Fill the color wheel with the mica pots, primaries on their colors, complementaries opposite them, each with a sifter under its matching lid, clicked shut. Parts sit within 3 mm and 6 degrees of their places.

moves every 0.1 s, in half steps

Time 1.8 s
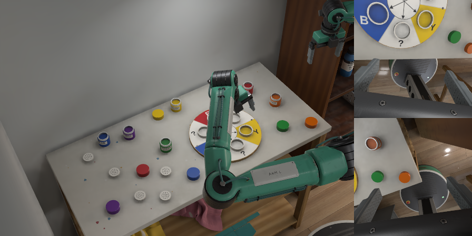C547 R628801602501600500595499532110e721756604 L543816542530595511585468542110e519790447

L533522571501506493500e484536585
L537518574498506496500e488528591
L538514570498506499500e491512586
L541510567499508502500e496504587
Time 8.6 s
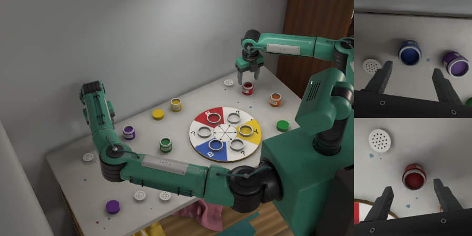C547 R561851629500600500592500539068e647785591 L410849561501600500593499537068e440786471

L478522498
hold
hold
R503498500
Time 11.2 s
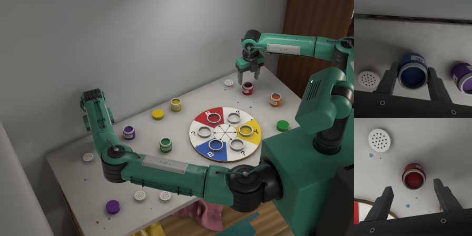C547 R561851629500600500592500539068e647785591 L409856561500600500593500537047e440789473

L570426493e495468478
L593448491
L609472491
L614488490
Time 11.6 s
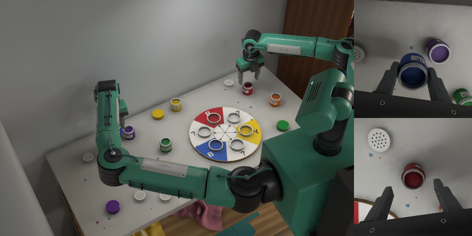C547 R561851629500600500592500539068e648785591 L427845559499600500593500537047e439784465

R501498498 L615494489
L617498487e500494497
L618498488e502490507
L620498490
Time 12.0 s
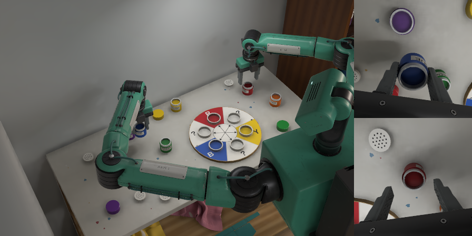C547 R561851628500600500592500539068e647785591 L452844556500600501593500537047e438783463

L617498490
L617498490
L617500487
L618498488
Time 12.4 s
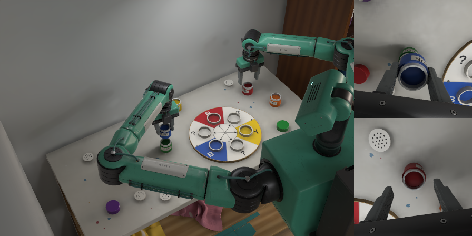C547 R561851629500600500592500539068e647786591 L476845553500600501593500537047e439783467

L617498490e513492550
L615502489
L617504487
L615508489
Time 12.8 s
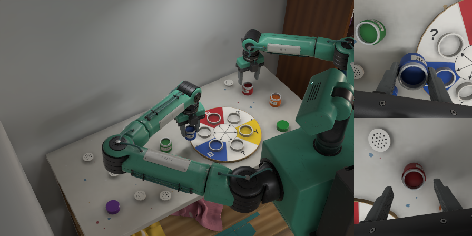C547 R561851629500600500592500539068e647785591 L501845551500600501593500537047e442782478

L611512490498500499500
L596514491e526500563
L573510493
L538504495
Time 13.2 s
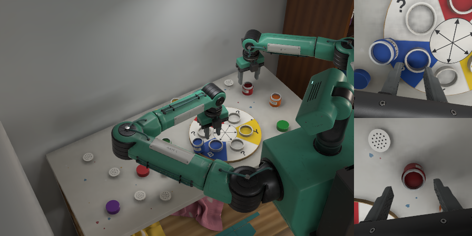C547 R561851629500600500592500539068e647785591 L521848549500600500593500537037e448782491

hold
hold
L501498498500500500531
hold
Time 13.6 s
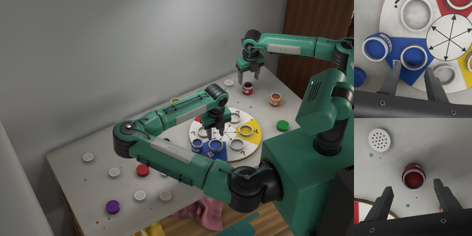C547 R561851629500600500592500539068e647785591 L522848548500600500593500537051e448783492

hold
hold
L494498498500496500500
L479496494500486500500
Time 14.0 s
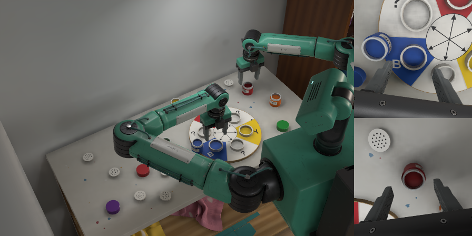C547 R561851629500600500592500539068e647785591 L522848548500600500592500538068e448783491

L466494491500476500500
L458494489500470500500
L456496490500470500500
L456498490500470500500
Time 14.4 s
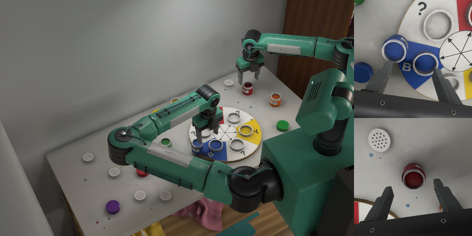C547 R561851629500600500592500539068e647785591 L514848547500600500584500554068e445783484

L458498491500470500500
L459498490502472501500
L468498492502478501500
L484498494500488500500
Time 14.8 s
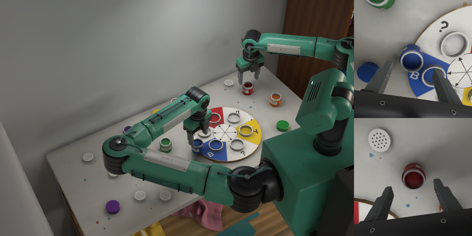C547 R561851629500600500592500539068e647785591 L504848545500600501570499572068e442784476

hold
hold
L506504499499490502500e504496511
L506514499499482502500
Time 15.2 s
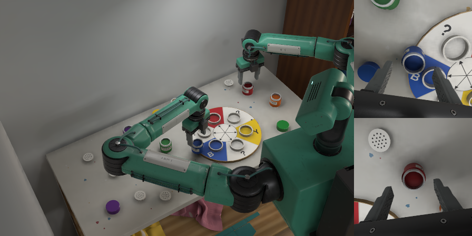C547 R561851629500600500592500539068e647785591 L504848545500600500566500575068e442783476

L506532499500488500500
L503548497500496500500
L501548498
L501538498
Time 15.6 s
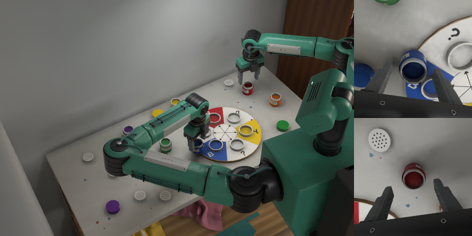C547 R561851629500600500592500539068e647785591 L504857545500600500562500579068e442787477

L501520498
hold
hold
L501498498500500500469
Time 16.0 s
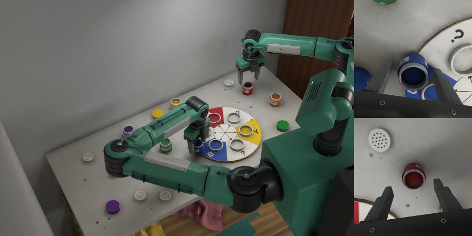C547 R561851629500600500592500539068e647785591 L504860545500600500562500578068e442789477

hold
hold
hold
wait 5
L500498500
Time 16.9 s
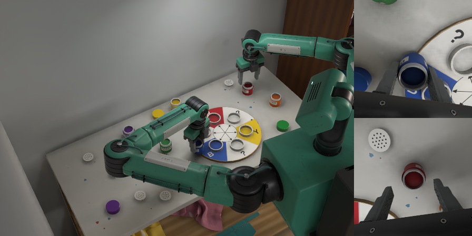C547 R561851629500600500592500539068e647785591 L504860545500600500562500578047e442789477

hold
L501498498
hold
L503494497
L508470499
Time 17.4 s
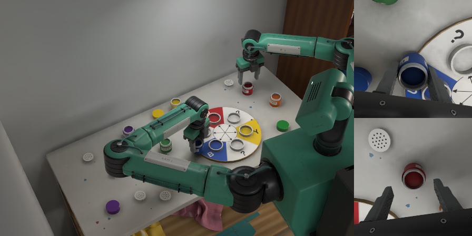C547 R561851629500600500592500539068e647785591 L504859545500600500562500578047e442789477

L519446502e506474515
L551446508e517472542
L579460513e526482566
L584480514e529490568
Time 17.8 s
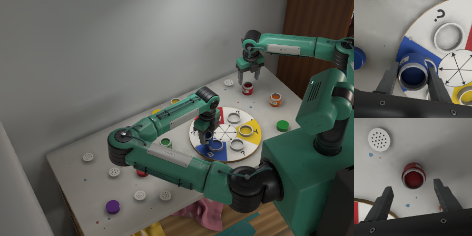C547 R561851628500600500592500539068e647785591 L516849547500600500562500578047e445784485

L568490512e527496558
L539496503
L513498500
hold
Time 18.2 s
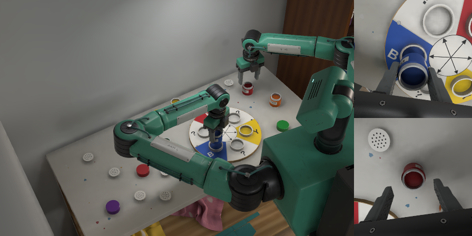C547 R561851628500600500592500539068e647784592 L523849548500600500562500579047e449783492

L500498500
L501500498
L501516498
L501532498
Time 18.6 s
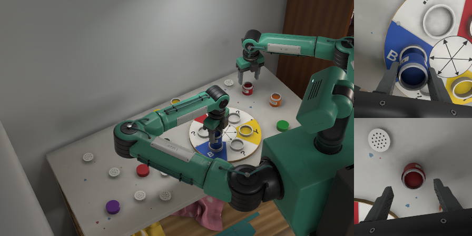C547 R561851629500600500592500539068e647784591 L523851548500600500562500578047e449784492

L500536500
L500532500
L501528498
L503524497502500501500
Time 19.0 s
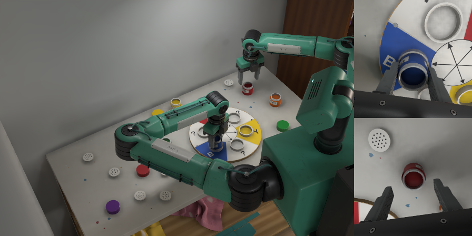C547 R561851629500600500592500539068e647784591 L523858548500600500562500578047e449788493

L501516498
L501506498500500500521
hold
hold
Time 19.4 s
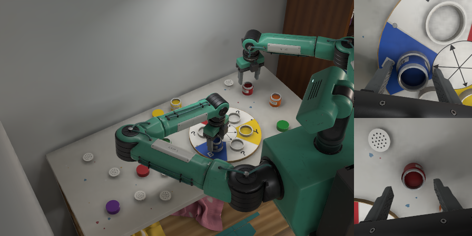C547 R561851629500600500592500539068e647784591 L523860548500600500562500579068e449789493

hold
L501494498
L501470498
L496442505
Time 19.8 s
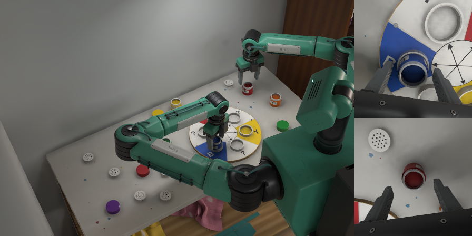C547 R561851629500600500592500539068e647784591 L522856548500600500562500579068e449788493

L481432526e502462501
L465438549
L453456570
L445478579
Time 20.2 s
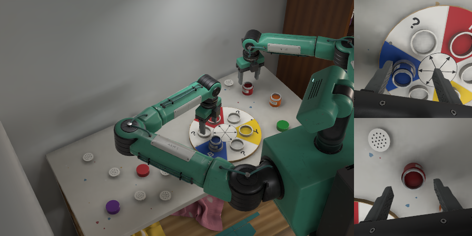C547 R561851629500600500592500539068e647784591 L514845561500600500562500579068e449782493

L443492582
L441496581e515500525
L441500581e520498532
L441502581
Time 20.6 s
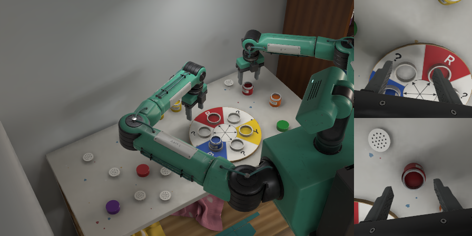C547 R561851629500600500592500539068e647785591 L502845579500600499562501579068e452782499

L441506581
L441510581
L443516582503500500500
L445520579e541518551
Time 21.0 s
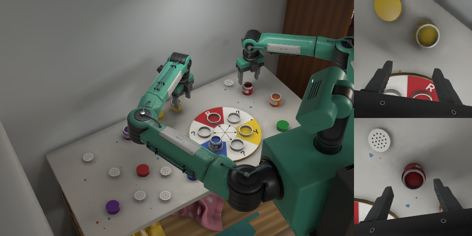C547 R561851629500600500592500539068e647784591 L489848598501600500562500578068e459785507

L454522563e540514549
L466516547
L483510524
hold
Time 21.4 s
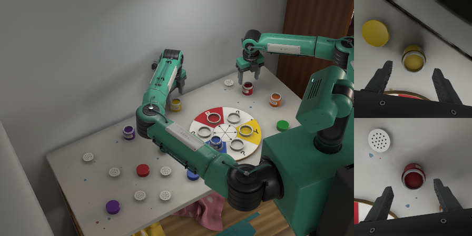C547 R561851629500600500592500539068e647784591 L483851607500600500562500578068e465787514

hold
hold
L500526500
L502552501
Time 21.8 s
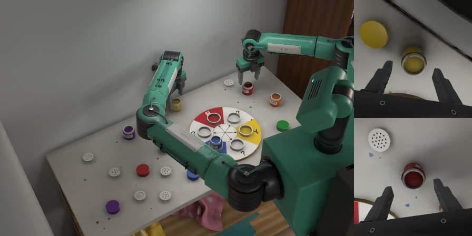C547 R561851628500600500592500539068e647784591 L483855607500600500562500578068e465788514

L503556500
L503540500
L501520498
hold
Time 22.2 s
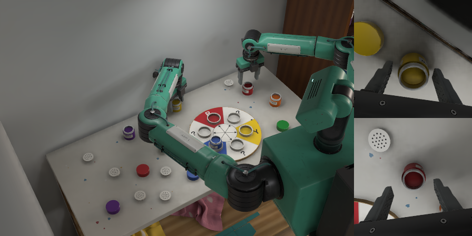C547 R561851629500600500592500539068e647784591 L483862607500600500562500578068e466793515

L501498498
L501498498500500500469
hold
hold
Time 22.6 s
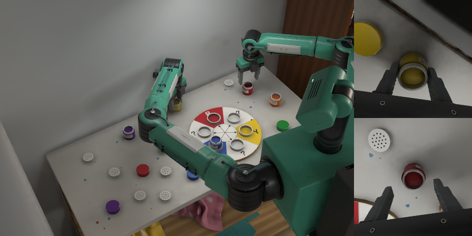C547 R561851629500600500592500539068e647784591 L483862607500600500562500578047e466793515

hold
L503492497
L507466495
L515438491
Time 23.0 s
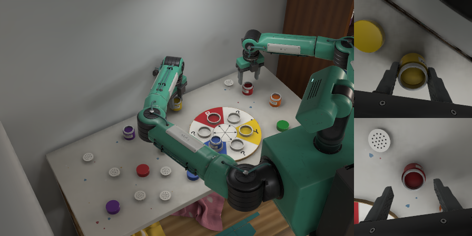C547 R561851629500600500592500539068e647784591 L484860607500600500562500578047e466792515

L544434474
L575446458
Re493506499 L594468448e492480491
L600484445
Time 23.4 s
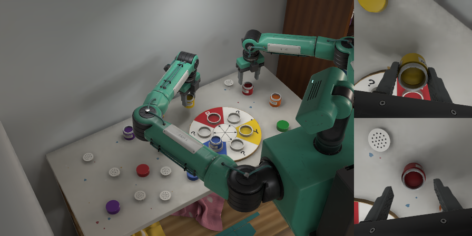C547 R561851628500600500592500539068e647784591 L500849598500600501562500578047e462786512

L601496443
L604498443
L607500443e511496512
L605498444
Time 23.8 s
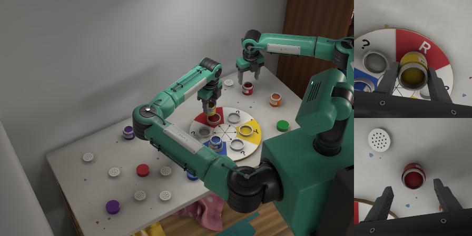C547 R561851629500600500592500539068e647785591 L521849585500600501562500579047e462785512

L603498444
L603498444
L604498443
L598498446
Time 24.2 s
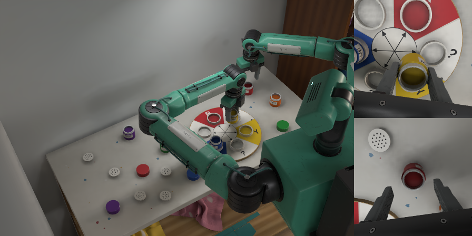C547 R561851629500600500592500539068e647785591 L543848573500600501562500579047e467785516

L585498453e533496532
Re492504501 L567498462
L537500476
L510502490
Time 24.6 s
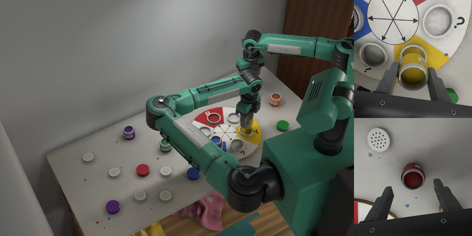C547 R562851629500600500592500539068e647785591 L555849566500600501562500579047e473785521

hold
hold
hold
hold
R501516498 L500518500
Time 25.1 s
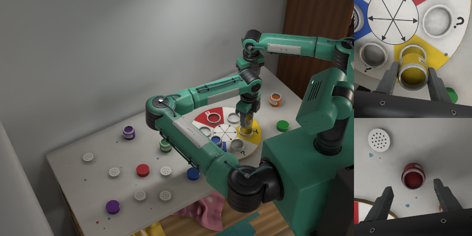C547 R561851629500600500592500539068e647785591 L554849566500600500562500579047e473784521

R503534500 L500536500
R503546500 L498540499499500502500
R501544498 L498532499e503512505
R501536498 L501528498
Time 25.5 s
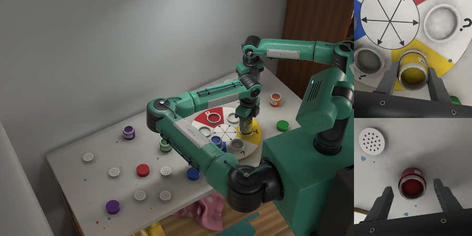C547 R562860629500600500592500539068e647790591 L554856567500600500562500578047e473788522

R501524498 L501522498
R500510497 L500514497
R500502497 L498506499
hold
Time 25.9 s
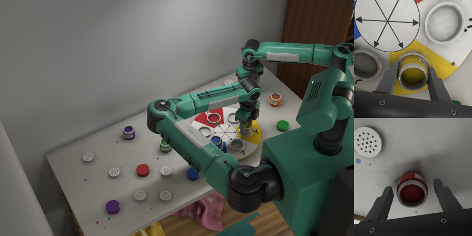C547 R562863629500600500592500539068e647791591 L554860567500600500562500578047e473790522

hold
R498498499500500500469 L498504499500498500521
hold
R500498497
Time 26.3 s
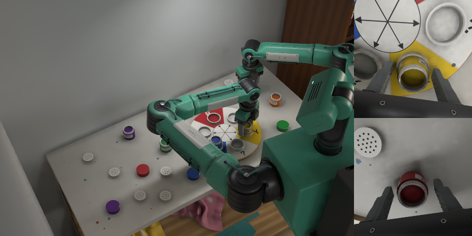C547 R562864629500600500592500539068e646792591 L554860567500600500561500579068e473790522

hold
L503496497
hold
R501498498
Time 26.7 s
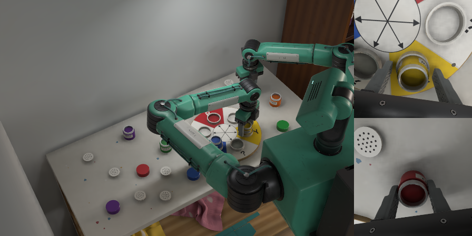C547 R562863629500600500592500539047e647791591 L554860567500600500561500579068e473790522

hold
L500494497
L498468499
L491442498
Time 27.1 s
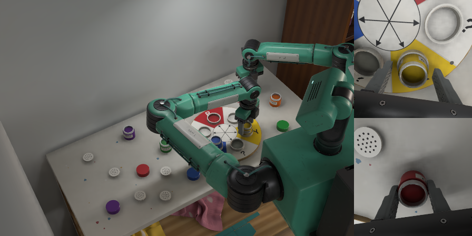C547 R562863629500600500592500539046e647791591 L554856567500600500561500579068e473789522

L464430499
L434436498
L409456498e448474447
R500494497 L396478497
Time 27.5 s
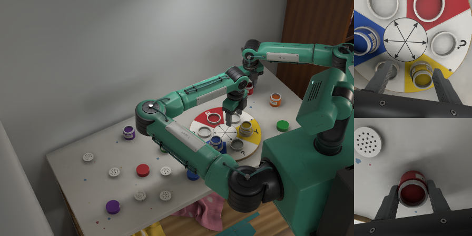C547 R562863629500600500592500539046e647791591 L539845567500600500561500579068e465782514

R498470496 L392490496
R494446492 L393496498
R477436471 L393498498
R459440449 L393500498e465498445
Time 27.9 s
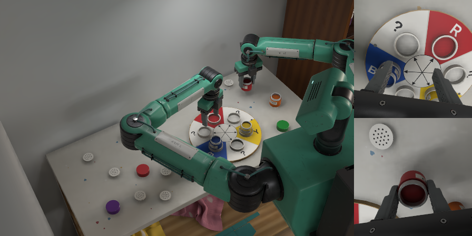C547 R558853625500600500592500539046e646787591 L515844567501600500561500579068e453783500

R444460433 L393500498
R436480427 L392498499
R433492424 L393498498
R433496421 L393498498
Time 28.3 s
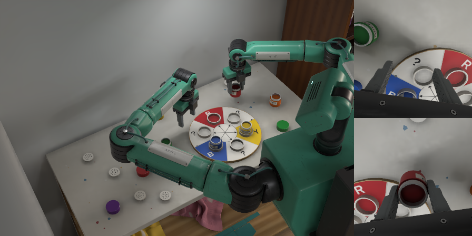C547 R546849612500600500592500539046e637784590 L495844568501600500561500579068e446783487

R435498421 L393498498
R436498424 L395498499e487500469
R434498423 L395500499e490496474
R437500425e434498480 L396500497
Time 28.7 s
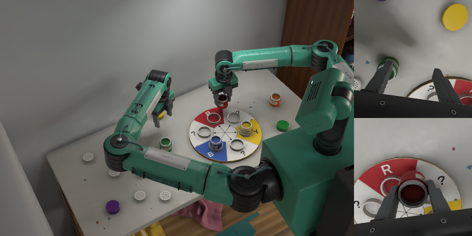C547 R531849595500600500592500539046e624784588 L471844568501600500561500579068e443783479

R448500437 L396504497
R461496453 L396506500
R482498475 L398514499
L402518500
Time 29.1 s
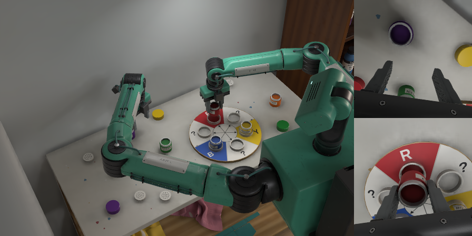C547 R522849585500600500592500539046e615783584 L445847569501600499561500579068e441785475

R503498500 L418518500
L439514499
L468508497
hold
